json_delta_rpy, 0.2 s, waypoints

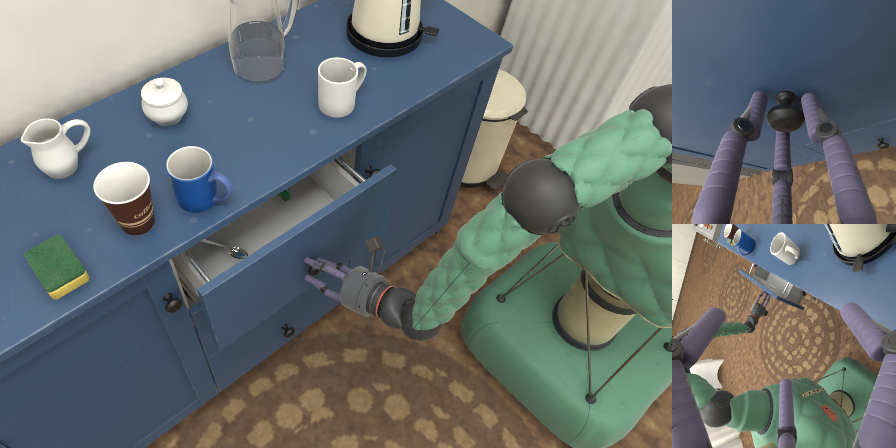R 460 -40 578, 25 81 -53, 85 -45 -28, 102. L 394 651 85, 94 23 -24, 16 -95 -28, 36. Camera -69 1036 1075, 43 -40 -81, -65 -76 4

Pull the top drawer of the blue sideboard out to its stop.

{"right": {"position": {"x": 0.7, "y": -0.8, "z": -0.3}, "rotation": {"roll": 0.1, "pitch": 0.0, "yaw": -0.1}}, "left": {"position": {"x": -68.4, "y": -0.5, "z": 1.9}, "rotation": {"roll": 0.2, "pitch": -0.2, "yaw": 0.4}, "grip": 0.00}}
